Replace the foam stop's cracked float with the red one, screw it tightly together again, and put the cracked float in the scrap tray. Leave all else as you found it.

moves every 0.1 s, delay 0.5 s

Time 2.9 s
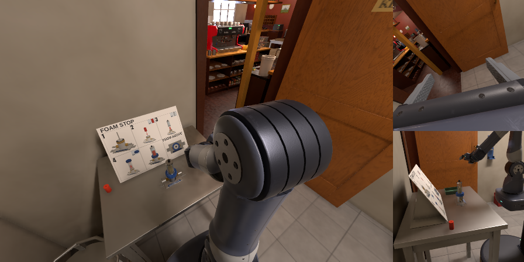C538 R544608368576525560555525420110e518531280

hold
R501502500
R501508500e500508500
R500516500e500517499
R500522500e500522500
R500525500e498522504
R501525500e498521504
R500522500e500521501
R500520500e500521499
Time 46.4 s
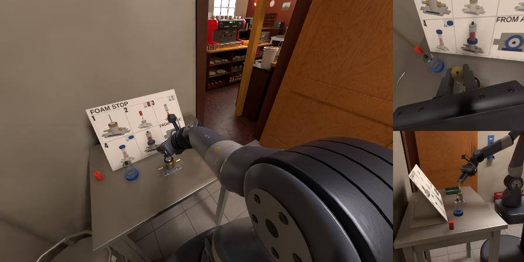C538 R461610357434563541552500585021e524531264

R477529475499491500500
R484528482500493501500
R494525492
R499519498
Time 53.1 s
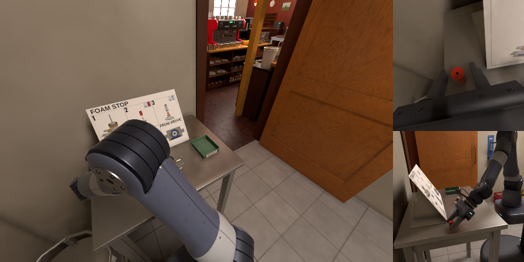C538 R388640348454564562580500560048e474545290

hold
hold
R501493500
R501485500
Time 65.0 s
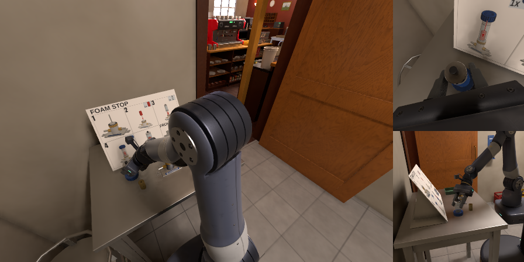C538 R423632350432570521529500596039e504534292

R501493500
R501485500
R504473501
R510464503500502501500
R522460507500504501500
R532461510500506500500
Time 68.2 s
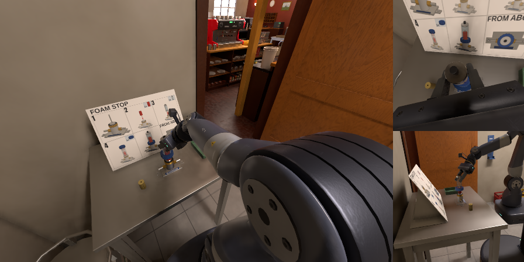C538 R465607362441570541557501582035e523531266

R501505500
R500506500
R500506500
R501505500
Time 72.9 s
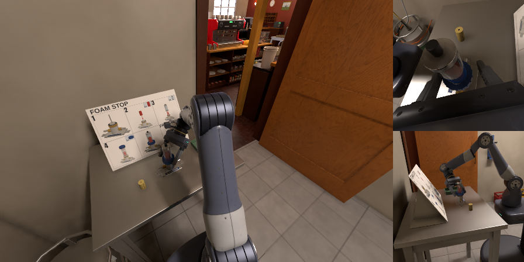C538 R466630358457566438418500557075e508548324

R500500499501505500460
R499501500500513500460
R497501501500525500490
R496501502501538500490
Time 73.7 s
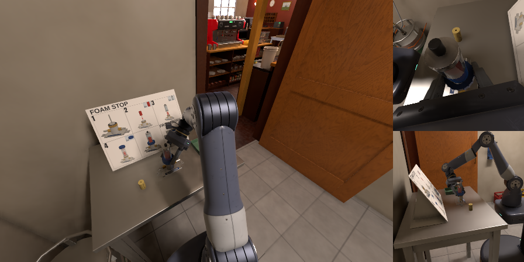C538 R466630358449566445426500568054e509546323

R498500505500550500500
R499500504500549500500
R500501504500548499500
R501500503500547499500
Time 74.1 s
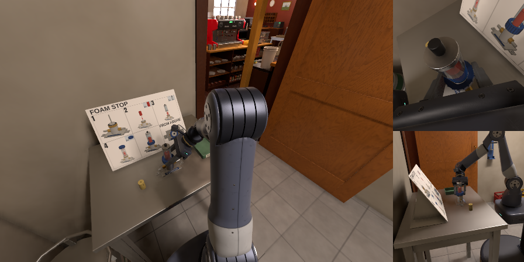C538 R465631360426566489486500599054e516537307

R502501503500547500500
R502501503500547500500
R503500502500547500500
R503500501500548500500
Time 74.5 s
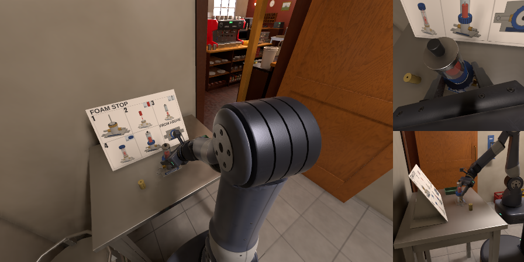C538 R465631362439566544558500581054e517531284

R504500500500550500500
R504500500500550499500
R504500499500549499500
R503500498500549500500
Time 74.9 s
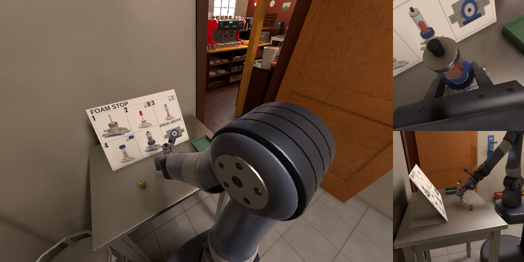C538 R467631363482566573597501523054e518530277

R503500497500549500500
R502500496500547499500
R502500497500540499500
R501500497500528500500
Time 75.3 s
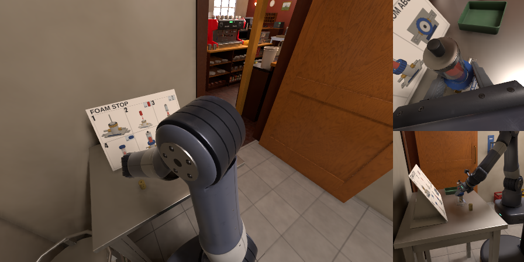C538 R469631363537567565587500450054e501534287

R500500498500515500500
R500500499500506500500
hold
hold
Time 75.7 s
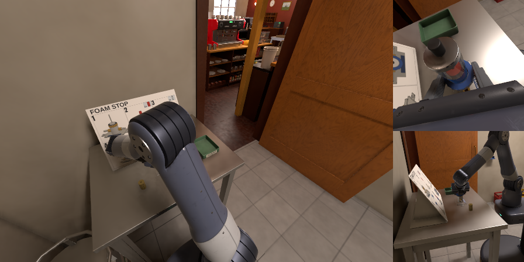C538 R471631361571567524532500405054e484543301

R500500500500493500516
R500499501500484500500
R500499503500470500500
R499499504500459500500
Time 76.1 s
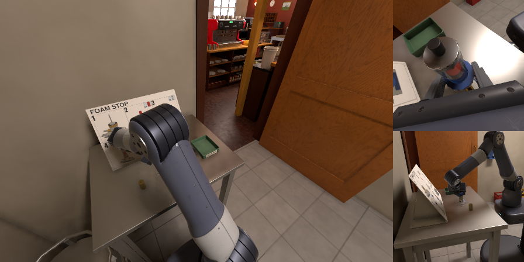C538 R471631361574567510513500401054e481547307

R498499504500453501500
R497499503500451501500
R496499502500451500500
R495499502500450500500
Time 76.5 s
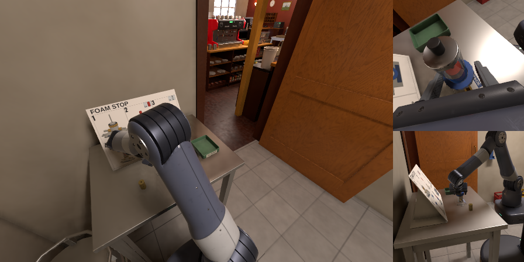C538 R471631361571566522529500404070e482546305

R496500502499450501500
R496500500499451501500
R496499499500452501500
R496499498500453501500
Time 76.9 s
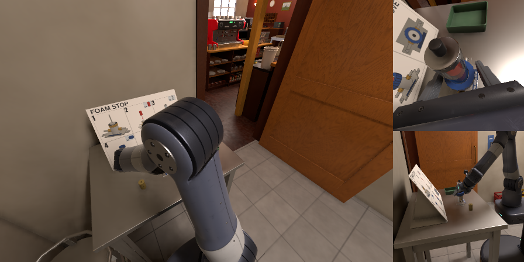C538 R469631363540566563584500446070e494536291

R496499498500454501500
R496499497500456501500
R497499497499455501500
R497499497499452500500
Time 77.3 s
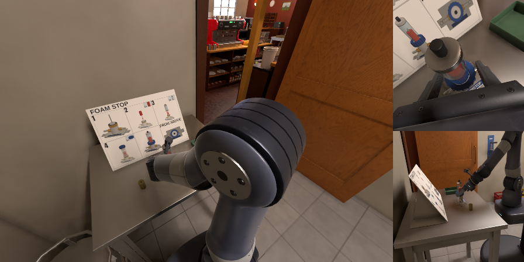C538 R467631363486567573598500519070e513531280

R499500496500450501500
R500500495500450501500
R500500496499450501500
R500500496499450500500
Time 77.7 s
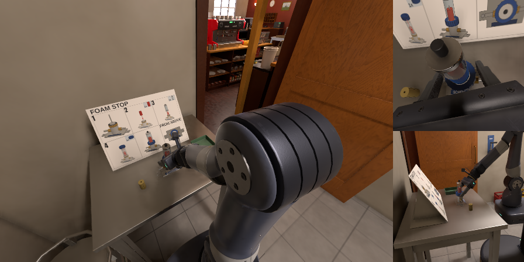C538 R465631362443566548564499577070e519530278

R501500496500450500500
R502500496500452501500
R502500497499461501500
R501499498499474500460
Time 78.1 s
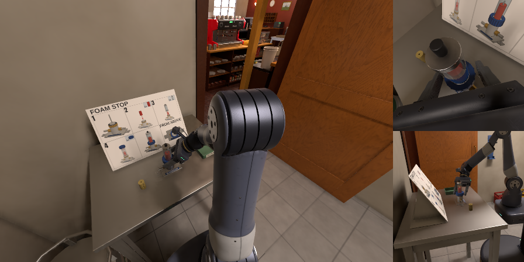C538 R465631360426567497495499600070e517534297

R500499498500491500460
R500499499500506500460
R499499500500522500460
R497499503500537500460
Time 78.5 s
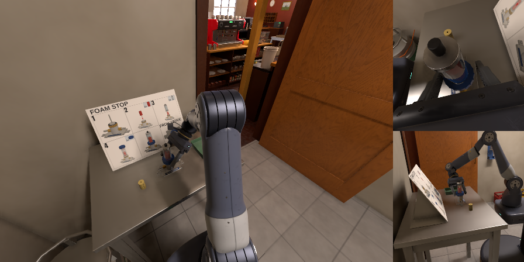C538 R466631358447567448430499571070e512543318

R496499504500546500490
R497499504500549500490
R497499504500550500490
R498499505500550500500
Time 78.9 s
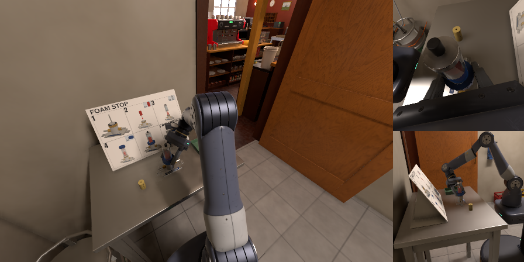C538 R466631358451567444425500566054e509546323

R498499504500549500500
R499499504500549500500
R500499504500548499500
R501499503500546499500
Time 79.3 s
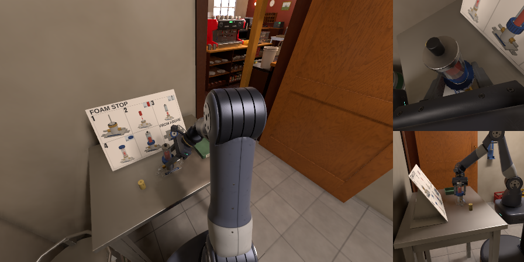C538 R465631360426566489485500599054e515537307

R502499503500546500500
R502499502500546500500
R503499502500547500500
R503499501501548499500
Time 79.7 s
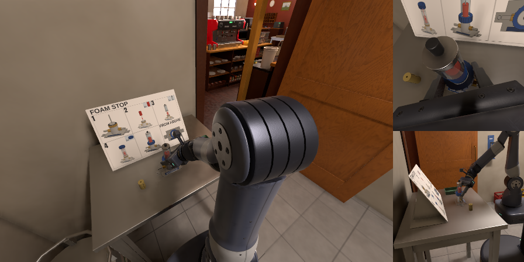C538 R465631362439566543558500582054e517531285

R503499500501549499500
R503499500500549499500
R504499499500549500500
R503499498501549499500
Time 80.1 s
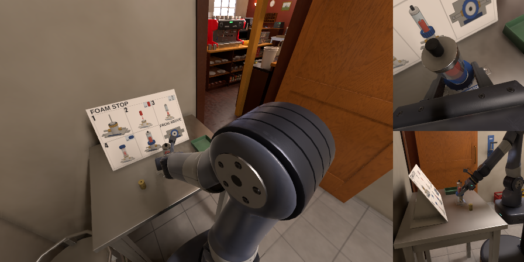C538 R467631363475567570594501533054e518530277

R503499497501548499500
R502499497500547499500
R501499497500540500500
R501499498500528500500
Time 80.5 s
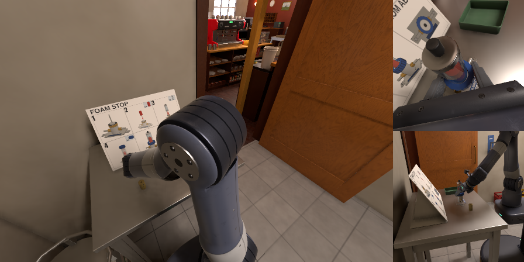C538 R469631363536567565587500451054e501534287

R500499498500517499500
R500499499500507499500
hold
R500499500500500500500
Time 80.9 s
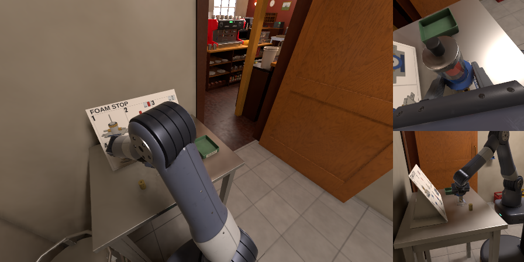C538 R471631361570567525534500406054e484543301

hold
R500499500500496500516
R500499501500490500500
R500499502500479500500
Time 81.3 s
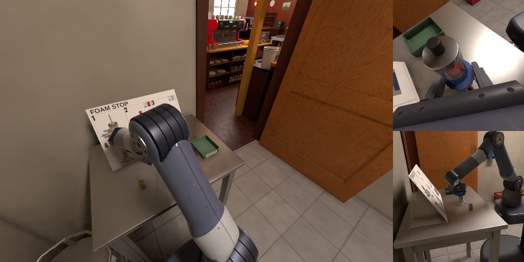C538 R471631361574567509512500401054e481547307

R499499503500466501500
R499499504500456501500
R498499504500452500500
R497499503500451500500
R496499502500450501500
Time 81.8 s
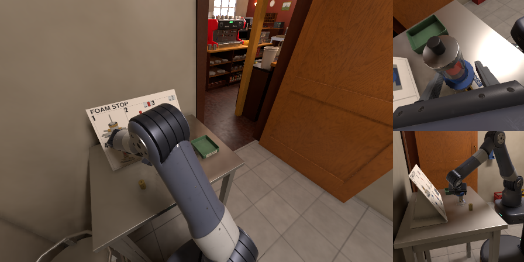C538 R471631361573567517523500403070e481546306

R496499501500451501500
R496500500500451501500
R496500499499451501500
R496499499499452500500
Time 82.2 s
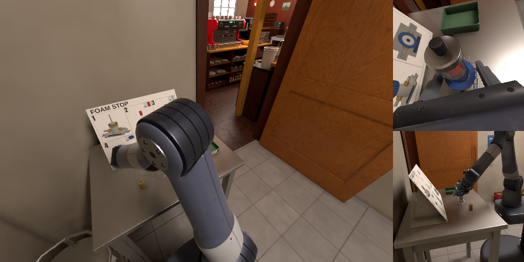C538 R470631363547566558578500438070e491538294

R496499498500452501500
R495499498500453501500
R496499497500452501500
R497500496499451501500
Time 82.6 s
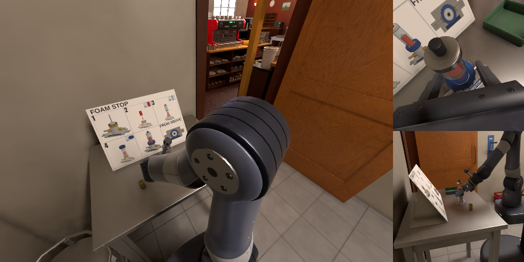C538 R467631363494567574600500507070e511531281

R498500496499451501500
R499500495500450501500
R500499495500450501500
R500500496500450500500
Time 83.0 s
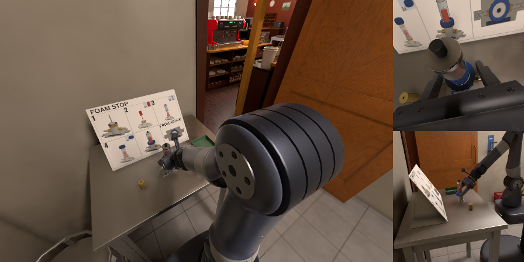C538 R465631362447567552569499572070e519530277

R501500496500450500500
R501500496499452501500
R502500497499457500500
R502500498499469500500
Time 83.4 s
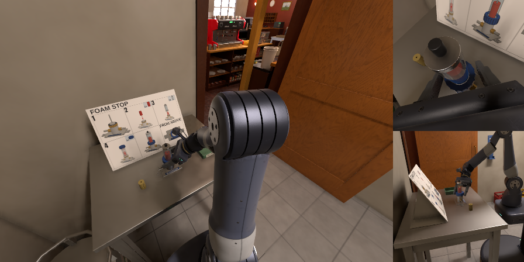C538 R465631360425567502502499600070e517533295

R501499498500483500460
R500499499500499501460
R499499500500515501460
R498499501500532500460
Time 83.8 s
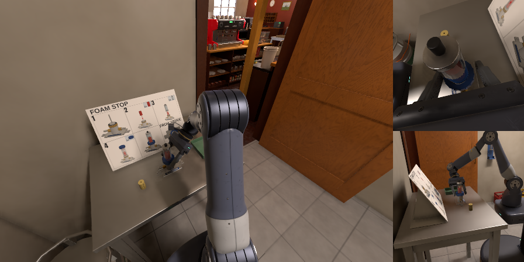C538 R466631358443567452435500576070e513542317

R496499503500543500490
R496499504500548500490
R497499504500549500490
R498499504500550500500
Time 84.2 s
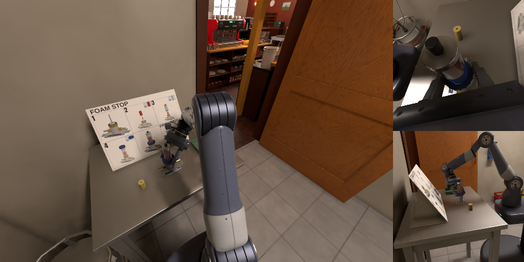C538 R466631358452566442423500564055e509547323

R498499505500550499500
R499499504500550499500
R500499504500549500500
R500499504500546500500
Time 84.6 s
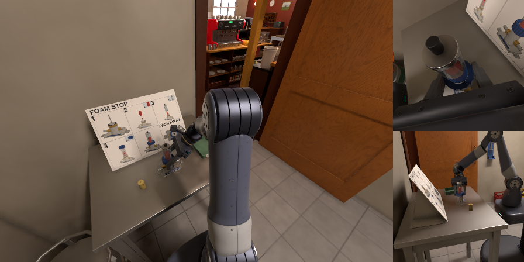C538 R465631359427566483477500597054e515538310

R501500503500545499500
R502499503500545500500
R503499502500546500500
R503499502500548500500
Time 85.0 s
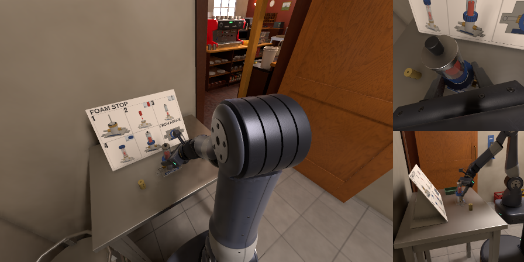C538 R465631362436567538550500586054e517531287

R503499501501548500500
R504499501501549499500
R504499500501550499500
R504499499501550499500
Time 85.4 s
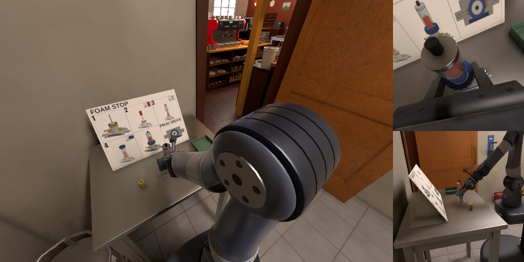C538 R467631363475567570594500533054e518530277

R504499498501550500500
R503499497500548500500
R503499497500545499500
R502499498500535499500
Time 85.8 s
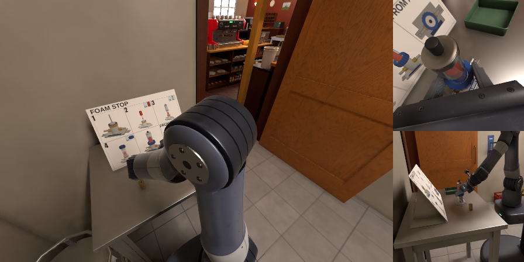C538 R469631363522567571595500469054e504533285

R501499498500522499500
R501499499500511499500
hold
hold
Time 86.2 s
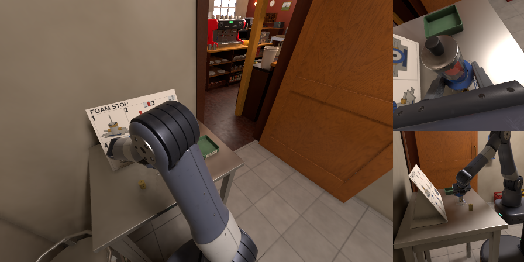C538 R471632361567567530541500409054e486541299

hold
hold
hold
R501498500500500500500
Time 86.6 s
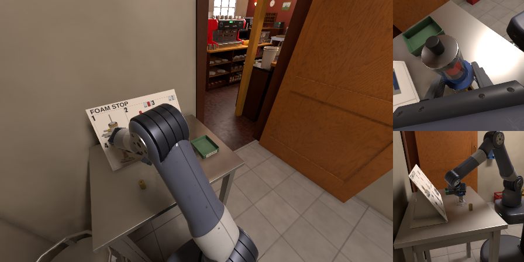C538 R471632361574567509513500401054e481547307

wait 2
R501498500500493500516
R501498501500484500500
R500499502500471500500
R499500503500459500500
R498499503500453500500
R497499503500451501500
R497499503499451501500
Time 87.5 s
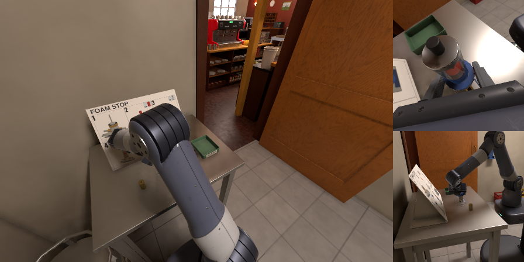C538 R471631361573567515520500402062e481547306

R496499502499450500500
R496500501500451501500
R496500499500451501500
R496500498500451501500
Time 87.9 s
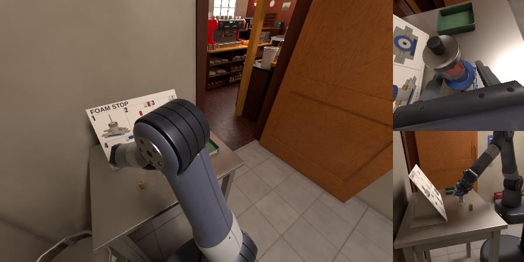C538 R470631363551567555573500432070e490539295

R495499498500451501500
R496499498499453501500
R497500498499455501500
R497500497500454501500
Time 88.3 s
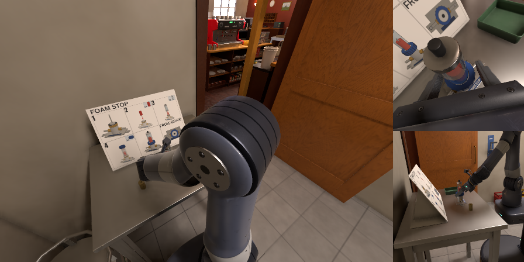C538 R468631363500567574600500500070e509532283

R497499496500451501500
R498499496500450501500
R500500496499451501500
R500500496499450500500
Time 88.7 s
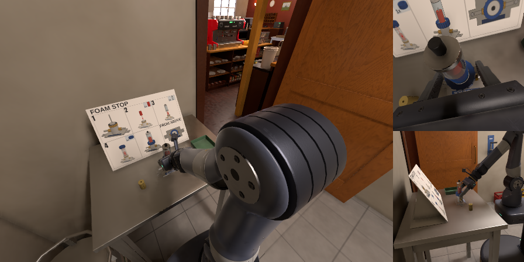C538 R466631362451567556575500566070e519530277

R500500496500450500500
R501500496500451501500
R502500496499454501500
R502499497499463500500
